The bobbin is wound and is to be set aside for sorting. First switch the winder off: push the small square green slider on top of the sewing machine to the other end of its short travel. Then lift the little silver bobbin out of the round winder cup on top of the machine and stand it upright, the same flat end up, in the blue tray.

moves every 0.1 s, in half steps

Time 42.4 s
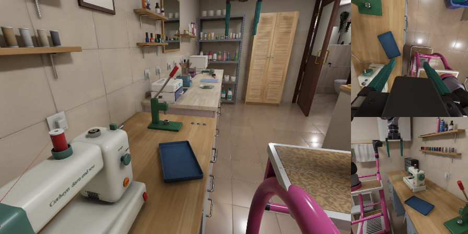C522 R555495423500600500597500475080e613418346

R500498498
R486502489500492500500
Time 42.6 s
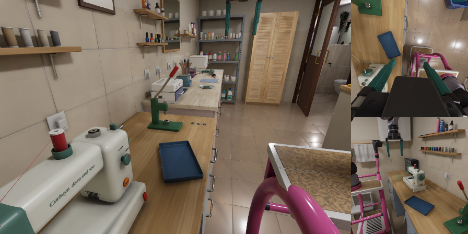C522 R555495423500600500597500476080e613418346

R464508477500480500500
R440516462500472500500
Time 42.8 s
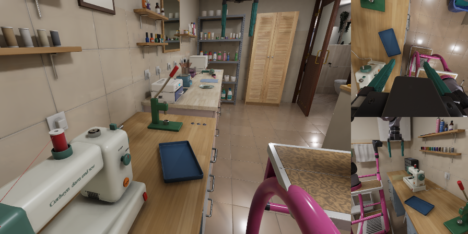C522 R550496420500600500599500485080e612418347

R421522453500468500500
R412524447500466500500
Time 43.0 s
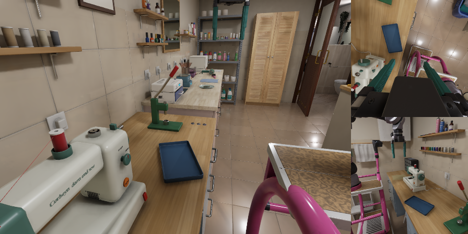C522 R541499415500600500600500497080e609419347

R410524446500464500500
R411526445500464500500
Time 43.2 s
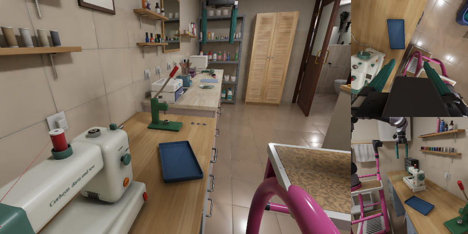C522 R531502409501600500599499511080e606420349

R411526445500464502500
R410528446500464502500
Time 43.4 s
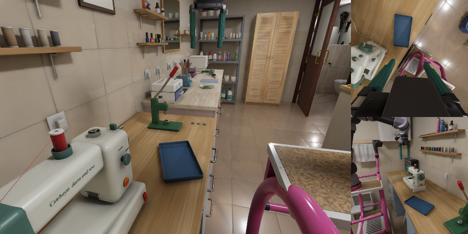C522 R521505403500600500597500525080e601422350

R412528447502466500500
R411530445502464500500
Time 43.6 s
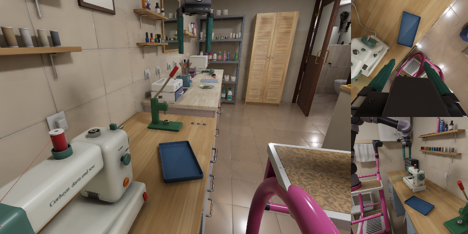C522 R511509397501600500593499538080e596424352

R413530445500464502500
R414532449500466502500
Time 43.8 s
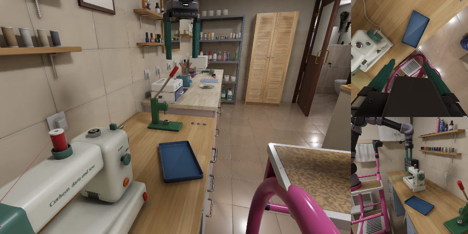C522 R501512392500600500586500550080e590426353

R414532447500466500500
R414534447500464500500
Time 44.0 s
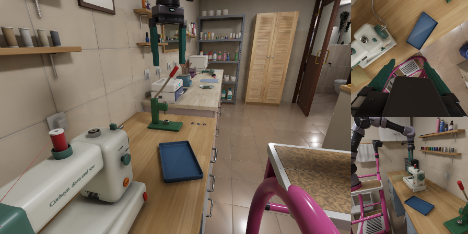C522 R492516386501600500579499561080e583430355

R412536447500464502500
R414536447500466502500
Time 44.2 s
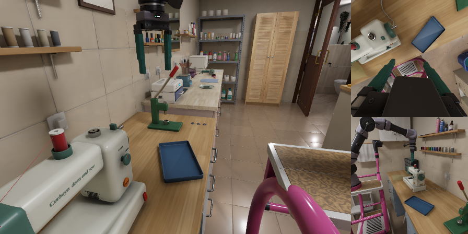C522 R482520380500600500570500572080e575435356

R416538448500466502500
R418542448500464500500
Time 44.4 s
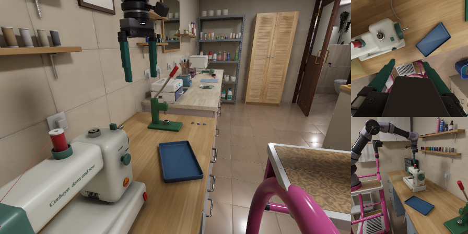C522 R472525375500600500560500580080e568440356

R418544448500464500500
R425544453502464502500
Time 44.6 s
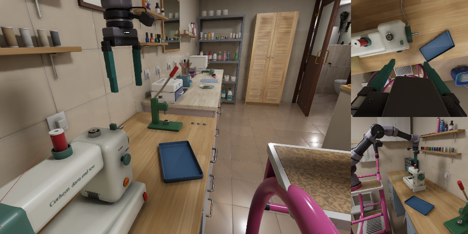C522 R463530369501600500548500588080e559447356

R436540460502466502500
R451532468500470502500
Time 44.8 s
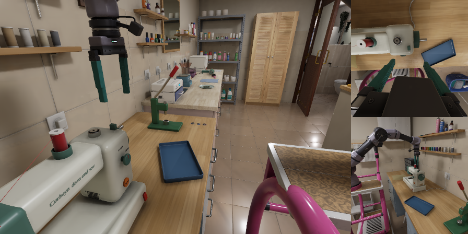C522 R457535365501600500536500593080e553453355

R465524479500474502500
R480514486500482502500
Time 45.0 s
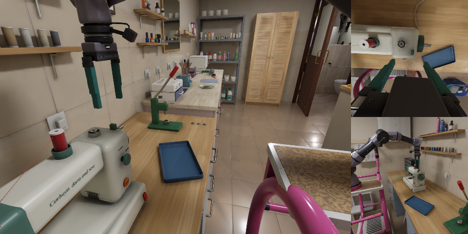C522 R453537364500600500527500596080e549457355

R492506490500492500500
hold
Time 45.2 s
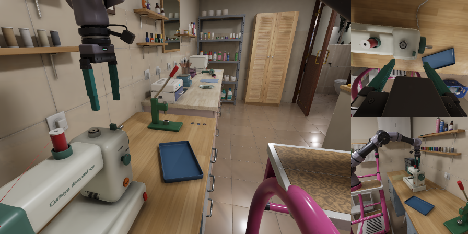C522 R452538363500600500525500597080e548458355

R500498498
hold
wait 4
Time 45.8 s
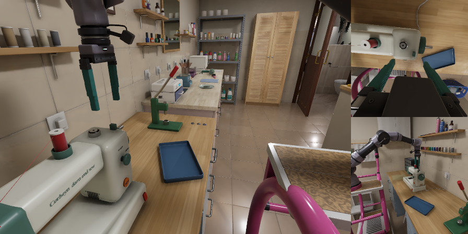C522 R452538363500600500526500597080e548458355

R505496497
hold
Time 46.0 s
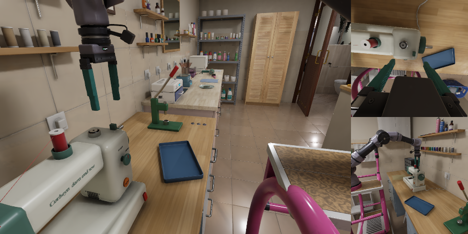C522 R453538363500600500526500597080e548458354

hold
hold
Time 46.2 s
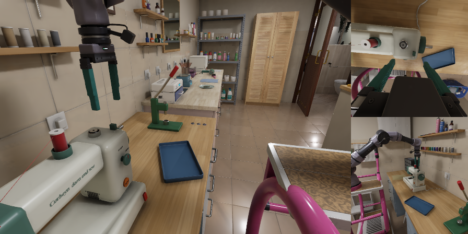C522 R453538363500600500526500597080e548458354

R501520504500500500460
R502544511500500500460
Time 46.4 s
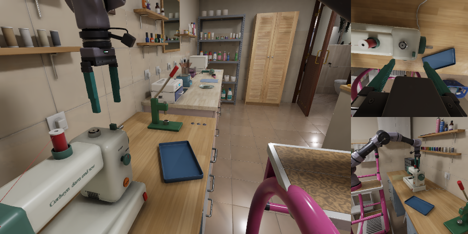C522 R453541364501600500526500597080e548459355

R503556515500500500460
R501556514
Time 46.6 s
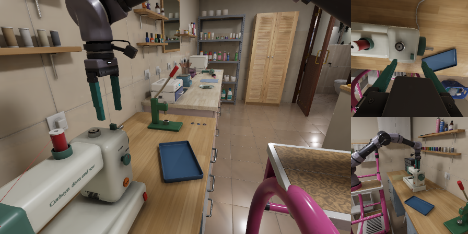C522 R453548366501600500526500597053e547460357

R500552508502498502460
R502540502502498502486
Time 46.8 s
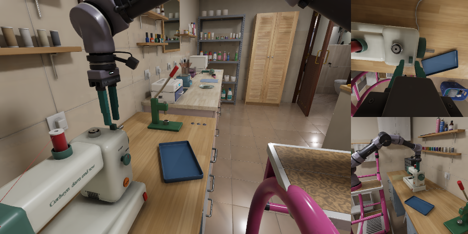C522 R453553367500600500525500597026e546462358

R501524496500500500500
R500512492
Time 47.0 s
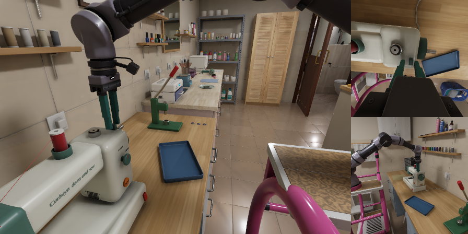C522 R453556366500600500525500597026e545464358

R499504486
R499500486
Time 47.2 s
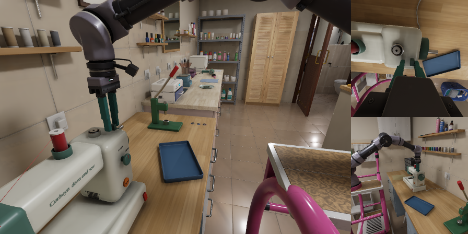C522 R452556365500600500525500597026e545464358

R498498487
R500496490
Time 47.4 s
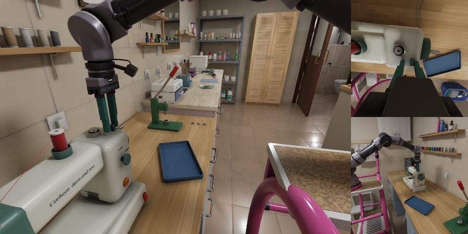C522 R452556364500600500525500597026e545464357

R500496492
hold
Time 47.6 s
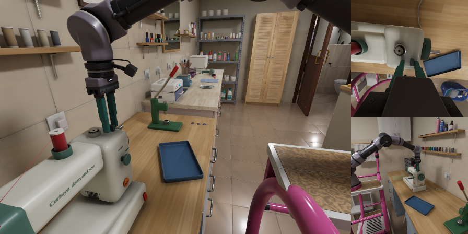C522 R452556364500600500525500597027e544464357

hold
R502484498
R500472500
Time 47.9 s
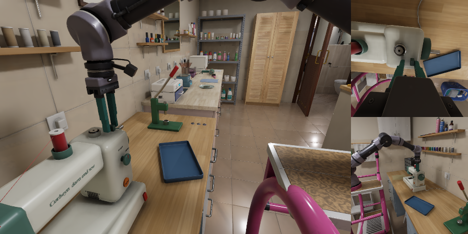C522 R452556364500600500525500597026e545464357

R489470494
R477480483
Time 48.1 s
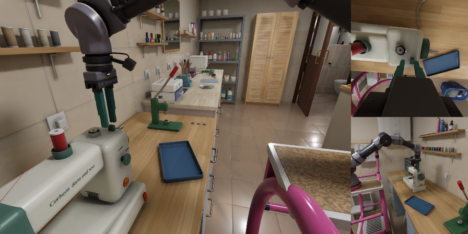C522 R451552363500600500525500597026e544464356

R466490477
R462496477
